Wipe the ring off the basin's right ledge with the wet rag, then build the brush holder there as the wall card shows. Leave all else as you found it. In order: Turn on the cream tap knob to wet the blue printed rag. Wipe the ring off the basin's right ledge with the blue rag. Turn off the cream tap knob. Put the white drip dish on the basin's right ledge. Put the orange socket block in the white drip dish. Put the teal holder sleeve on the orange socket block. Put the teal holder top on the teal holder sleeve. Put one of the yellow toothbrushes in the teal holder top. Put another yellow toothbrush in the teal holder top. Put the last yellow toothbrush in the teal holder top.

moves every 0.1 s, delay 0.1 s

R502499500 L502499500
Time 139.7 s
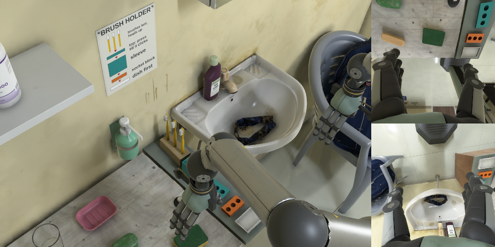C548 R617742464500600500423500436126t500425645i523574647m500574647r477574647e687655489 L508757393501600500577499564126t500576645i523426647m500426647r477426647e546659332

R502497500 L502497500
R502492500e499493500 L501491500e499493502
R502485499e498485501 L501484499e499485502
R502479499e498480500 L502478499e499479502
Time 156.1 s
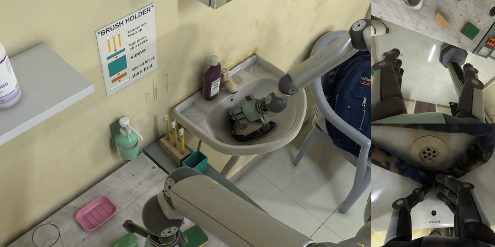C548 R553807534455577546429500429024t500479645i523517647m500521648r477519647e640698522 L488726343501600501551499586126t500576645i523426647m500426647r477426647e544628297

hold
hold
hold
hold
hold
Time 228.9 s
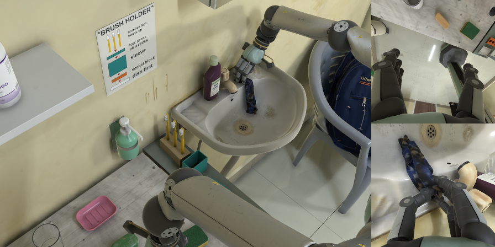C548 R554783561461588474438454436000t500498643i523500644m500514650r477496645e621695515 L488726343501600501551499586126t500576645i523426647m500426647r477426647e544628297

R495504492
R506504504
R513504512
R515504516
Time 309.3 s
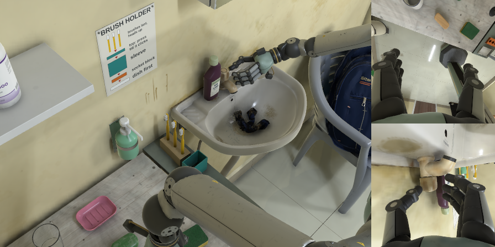C548 R548769551410540480519495402041t500468645i523532647m500527647r477527646e663694525 L488726343501600501551499586126t500576645i523426647m500426647r477426647e544628297

R513514484496508483500t500502500e511488500
R512514484497508483500
R512515486497509484500
R511515486497510484500e499498500
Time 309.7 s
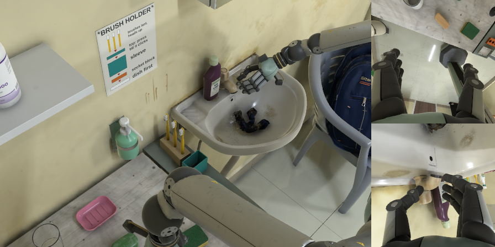C548 R554776545421560487505486401038t500471645i523528647m500527647r477527646e669688525 L488726343501600501551499586126t500576645i523426647m500426647r477426647e544628298

R511516486498510484500
R510517487499510485500
R508517488499511485500
R507519489499512485500
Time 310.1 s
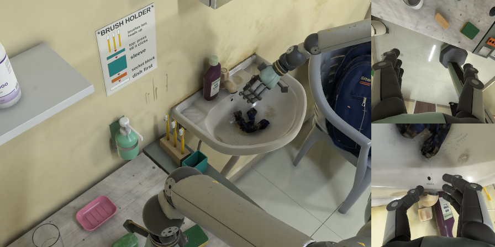C548 R559783540435576496486484402038t500471645i523528647m500527647r477527646e668687525 L488726343501600501551499586126t500576645i523426647m500426647r477426647e544628298

R506520491500512486500
R505522491500512486500
R504522492501513487500
R504522493502513487500
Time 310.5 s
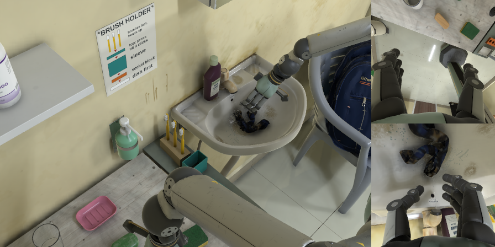C548 R562793536454588506466488407038t500471645i523528647m500527647r477527646e659687525 L488726343501600501551499586126t500576645i523426647m500426647r477426647e544628298

R504520494502512488500
R502515494502509491500
R502508497502506495500
R502504498
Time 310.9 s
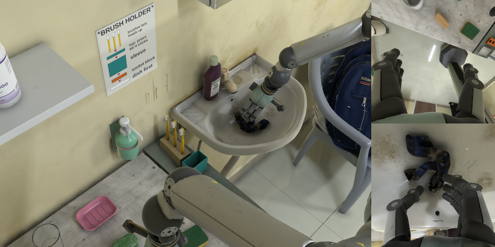C548 R563802533471595515449498414038t500471645i523528647m500527647r477527646e646689524 L488726343501600501551499586126t500576645i523426647m500426647r477426647e544628298

R502502499500501499500
hold
hold
hold
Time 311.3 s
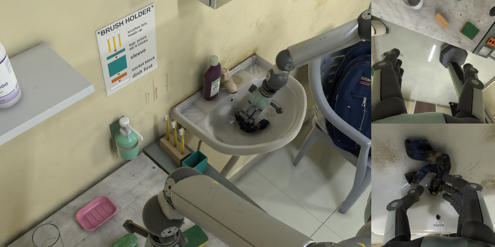C548 R564803533474595517446500416038t500471645i523528647m500527647r477527646e644690524 L488726343501600501551499586126t500576645i523426647m500426647r477426647e544628297

hold
hold
hold
R500499499
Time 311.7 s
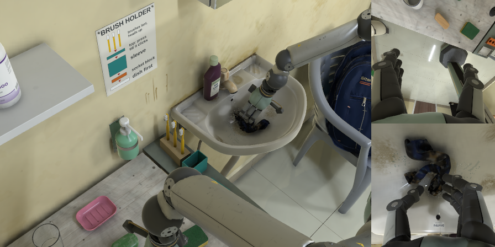C548 R564803533474595517447500415038t500471645i523528647m500527647r477527646e644690524 L488726343501600501551499586126t500576645i523426647m500426647r477426647e544628297

hold
hold
R501499500
hold
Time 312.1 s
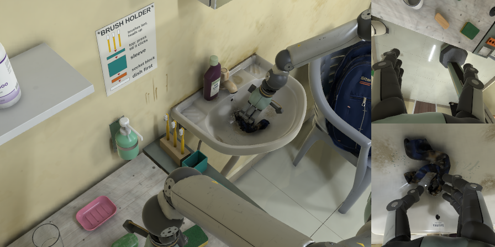C548 R563803533474595517447500415038t500471645i523528647m500527647r477527646e644690524 L488726343501600501551499586126t500576645i523426647m500426647r477426647e544628297

hold
hold
hold
hold
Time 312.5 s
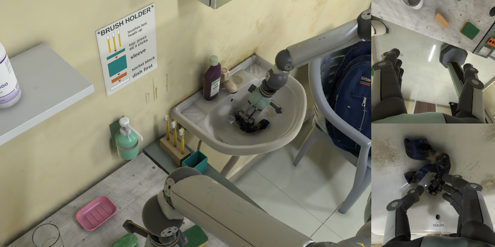C548 R563803533474595517447500415038t500471645i523528647m500527647r477527646e644690524 L488726343501600501551499586126t500576645i523426647m500426647r477426647e544628297

hold
hold
hold
hold
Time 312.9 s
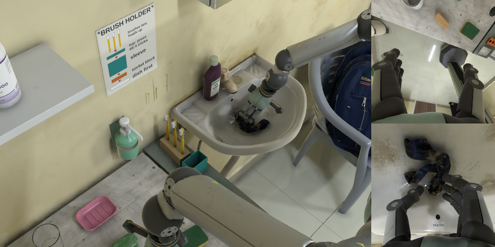C548 R563803533474595517447500415038t500471645i523528647m500527647r477527646e644690524 L488726343501600501551499586126t500576645i523426647m500426647r477426647e544628297

hold
hold
hold
hold
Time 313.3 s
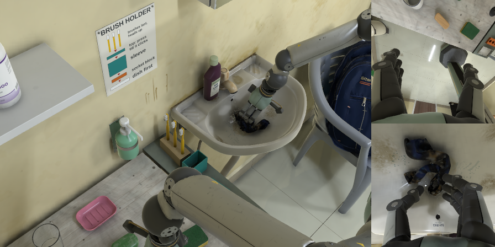C548 R563803533474595517447500415038t500471645i523528647m500527647r477527646e644690524 L488726343501600501551499586126t500576645i523426647m500426647r477426647e544628297

hold
hold
hold
hold
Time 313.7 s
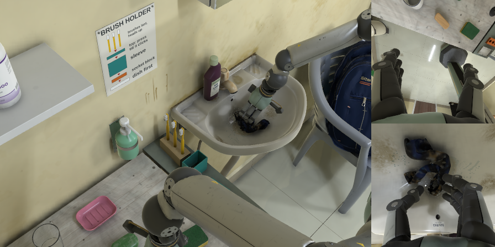C548 R563803533474595517447500415038t500471645i523528647m500527647r477527646e644690524 L488726343501600501551499586126t500576645i523426647m500426647r477426647e544628297

hold
hold
hold
hold
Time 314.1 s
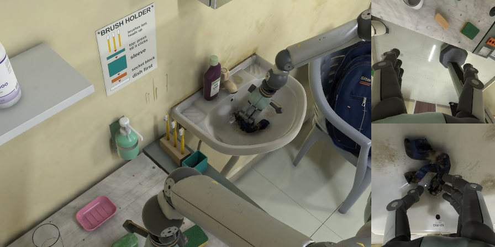C548 R563803533474595517447500415038t500471645i523528647m500527647r477527646e644690524 L488726343501600501551499586126t500576645i523426647m500426647r477426647e544628297

hold
hold
hold
hold
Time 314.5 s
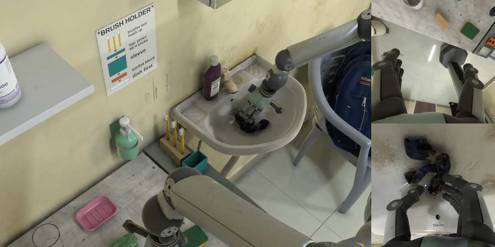C548 R563803533474595517447500415038t500471645i523528647m500527647r477527646e644690524 L488726343501600501551499586126t500576645i523426647m500426647r477426647e544628297

hold
hold
hold
hold
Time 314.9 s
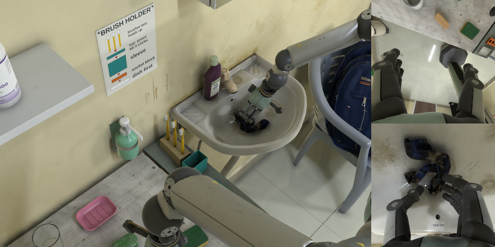C548 R563803533474595517447500415038t500471645i523528647m500527647r477527646e644690524 L488726343501600501551499586126t500576645i523426647m500426647r477426647e544628297

hold
hold
hold
hold
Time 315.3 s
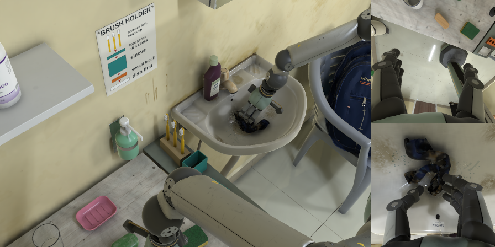C548 R563803533474595517447500415038t500471645i523528647m500527647r477527646e644690524 L488726343501600501551499586126t500576645i523426647m500426647r477426647e544628297

hold
hold
hold
hold
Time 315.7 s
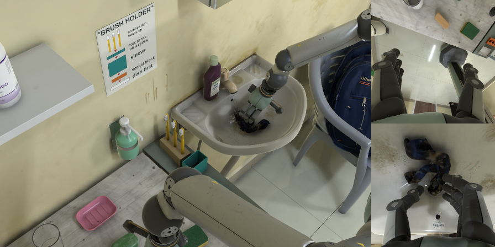C548 R563803533474595517447500415038t500471645i523528647m500527647r477527646e644690524 L488726343501600501551499586126t500576645i523426647m500426647r477426647e544628297

hold
hold
hold
hold
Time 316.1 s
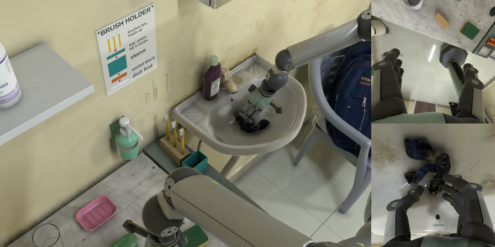C548 R563803533474595517447500415038t500471645i523528647m500527647r477527646e644690524 L488726343501600501551499586126t500576645i523426647m500426647r477426647e544628297

hold
hold
hold
hold
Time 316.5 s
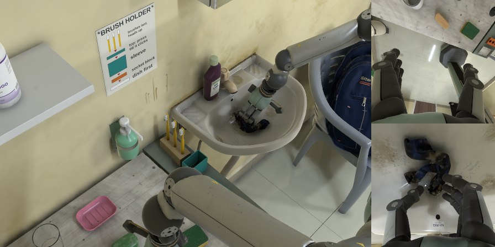C548 R563803533474595517447500415038t500471645i523528647m500527647r477527646e644690524 L488726343501600501551499586126t500576645i523426647m500426647r477426647e544628297

hold
hold
hold
hold
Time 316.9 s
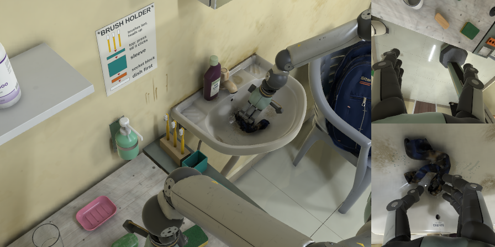C548 R563803533474595517447500415038t500471645i523528647m500527647r477527646e644690524 L488726343501600501551499586126t500576645i523426647m500426647r477426647e544628297

hold
hold
hold
hold
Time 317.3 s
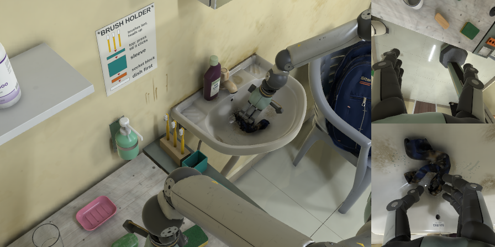C548 R563803533474595517447500415038t500471645i523528647m500527647r477527646e644690524 L488726343501600501551499586126t500576645i523426647m500426647r477426647e544628297

hold
hold
hold
hold
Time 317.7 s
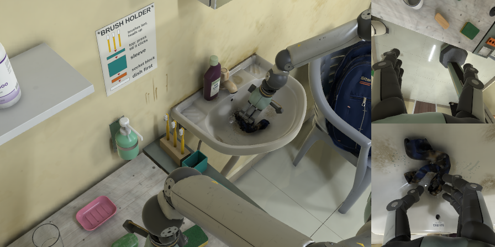C548 R563803533474595517447500415038t500471645i523528647m500527647r477527646e644690524 L488726343501600501551499586126t500576645i523426647m500426647r477426647e544628297

hold
hold
hold
hold
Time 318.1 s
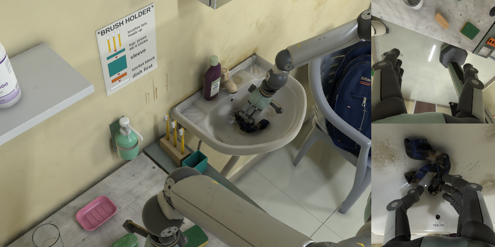C548 R563803533474595517447500415038t500471645i523528647m500527647r477527646e644690524 L488726343501600501551499586126t500576645i523426647m500426647r477426647e544628297

hold
hold
hold
hold
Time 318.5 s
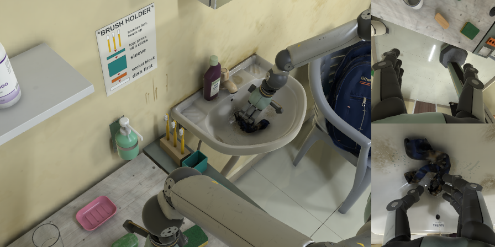C548 R563803533474595517447500415038t500471645i523528647m500527647r477527646e644690524 L488726343501600501551499586126t500576645i523426647m500426647r477426647e544628297

hold
hold
hold
hold
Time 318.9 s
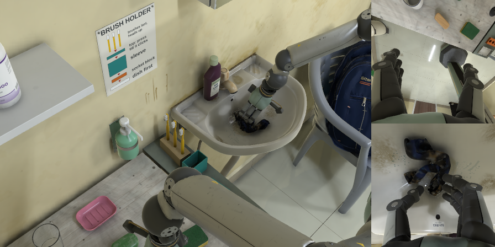C548 R563803533474595517447500415038t500471645i523528647m500527647r477527646e644690524 L488726343501600501551499586126t500576645i523426647m500426647r477426647e544628297

R501501499499502499500t500501500i500498499m500499500
R502503499498504498500i500499499
R502507498496506496500t500506499i500496499m500497499r500498500
R503510499495509494500t500501500i500499500m500498500r500499500e481503495
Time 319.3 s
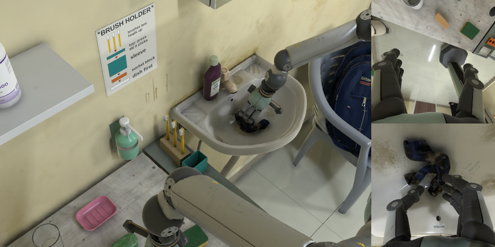C548 R564804533476596516444499417037t500472645i523526646m500527647r477527646e642691523 L488726343501600501551499586126t500576645i523426647m500426647r477426647e544628297

R503511498495510493500t500501500m500499500
R503510498495510493500t500507498i500497499m500496499r500496499
R503507498496508495500t500501500i500499500m500499500r500499500
R503504499498505497500t500501500
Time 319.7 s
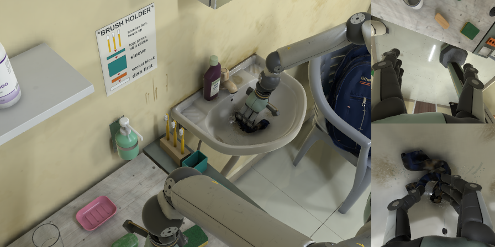C548 R565809532487599511433499426032t500475645i523525646m500525646r477525646e635693521 L488726343501600501551499586126t500576645i523426647m500426647r477426647e544629298

R502502499t500505499i500497500m500497500r500498500
Rt500498501i500500501m500500501r500499501
hold
Rm500501500
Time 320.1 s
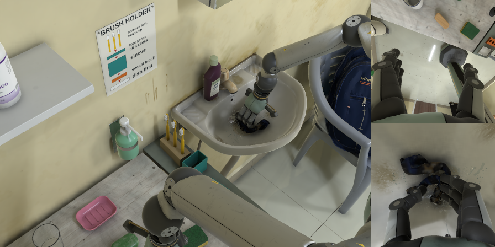C548 R565810532490599510430500429026t500478644i523523646m500522646r477523646e633694520 L488726343501600501551499586126t500576645i523426647m500426647r477426647e544629297

hold
Rt500499500
hold
hold
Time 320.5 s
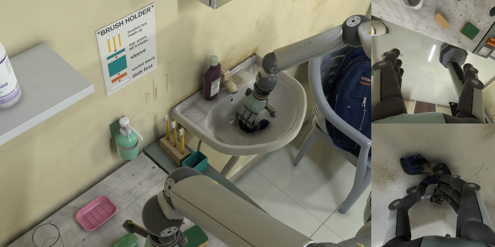C548 R565810532490599510430500429030t500475645i523524647m500523646r477523647e633694520 L488726343501600501551499586126t500576645i523426647m500426647r477426647e544629297

R501500500
R501502500
R501504499
R501505499
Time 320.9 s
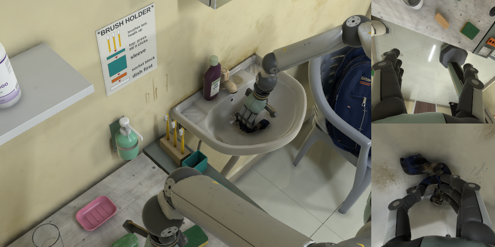C548 R565811532490599510430500429031t500475645i523524647m500523646r477523647e632694520 L488726343501600501551499586126t500576645i523426647m500426647r477426647e544629297

R501505500
R501505500
R501505500
R501505499
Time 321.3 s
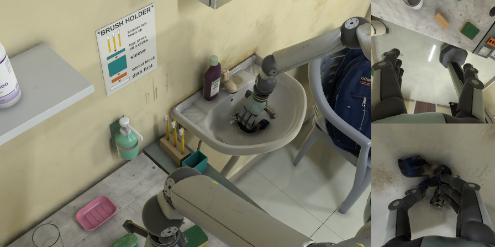C548 R565813532490599510430500429031t500475645i523524647m500523646r477523647e632696520 L488726343501600501551499586126t500576645i523426647m500426647r477426647e544629297

R501505499
R501505500
R501506500
R501506499
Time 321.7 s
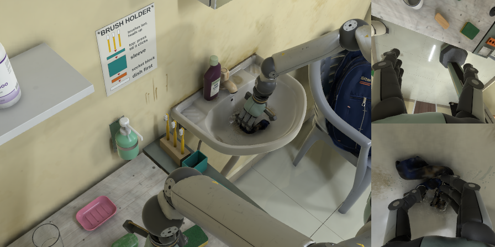C548 R565816532490599510430500429030t500475645i523524647m500523646r477523647e631697519 L488726343501600501551499586126t500576645i523426647m500426647r477426647e544629297

R501499500
R501499500i500501500
hold
hold
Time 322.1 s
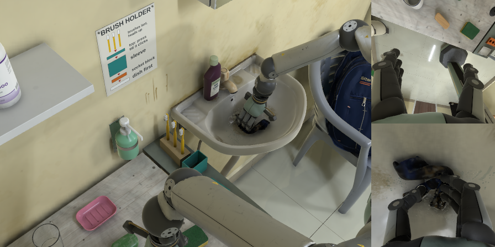C548 R565816532490599510430500429030t500475645i523523647m500523646r477523647e631697519 L488726343501600501551499586126t500576645i523426647m500426647r477426647e544629298

hold
hold
Rr500500499
Rm500501501
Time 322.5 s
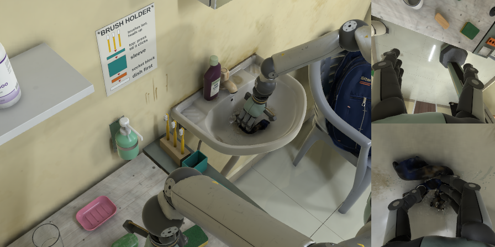C548 R565816532490599510430500429030t500475645i523523646m500523646r477523647e631697519 L488726343501600501551499586126t500576645i523426647m500426647r477426647e544629297

hold
hold
Rt500500501r500500501
Ri500501501
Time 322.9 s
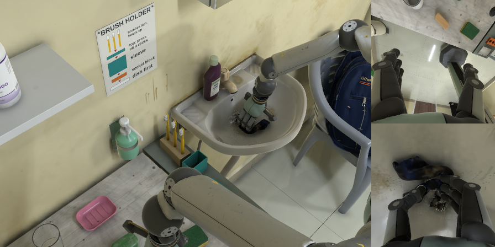C548 R565816532490599510430500429031t500475645i523523646m500524647r477523646e631697519 L488726343501600501551499586126t500576645i523426647m500426647r477426647e544629297

hold
hold
hold
Rt500499500
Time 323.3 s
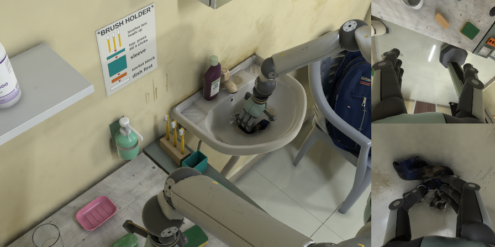C548 R565816532490599510430500429031t500475645i523524647m500524647r477523647e631697519 L488726343501600501551499586126t500576645i523426647m500426647r477426647e544629297

Rm500500499
hold
Ri500501500
hold
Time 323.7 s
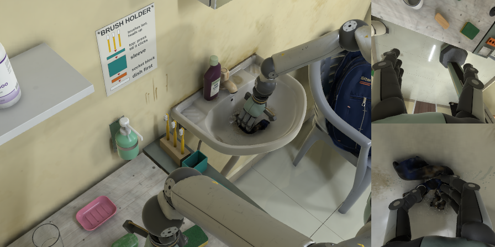C548 R565816532490599510430500429031t500475645i523523647m500523646r477523647e631697519 L488726343501600501551499586126t500576645i523426647m500426647r477426647e544629298

hold
hold
Ri500501500
Rt500499500
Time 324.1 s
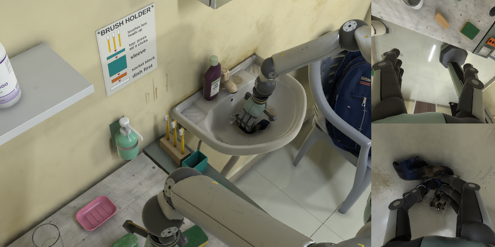C548 R565816532490599510430500429031t500475645i523524647m500524646r477523647e631697519 L488726343501600501551499586126t500576645i523426647m500426647r477426647e544629298

hold
Rt500499500
Rt500503500i500497500m500498501r500496500
Rt500505500i500495500m500496501r500494500
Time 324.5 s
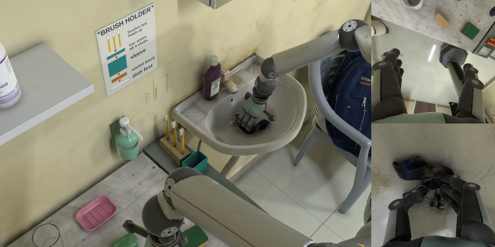C548 R565816532490599510430500429031t500475645i523524647m500524646r477523647e631697519 L488726343501600501551499586126t500576645i523426647m500426647r477426647e544629297

Rt500505500
Rt500505500i500495500m500495500r500494500
Rt500506500i500495500m500494500r500494500
Ri500495500m500494500r500494500
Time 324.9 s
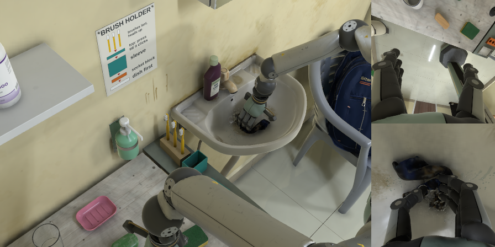C548 R565816532490599510430500429023t500479645i523519647m500520647r477518647e631697519 L488726343501600501551499586126t500576645i523426647m500426647r477426647e544629297

Rt500506500i500495500m500494500r500494500
Rt500506500i500495500m500494500r500494500
Rt500506500i500494500m500493500r500494500
Rt500506499i500494499m500493499r500493499
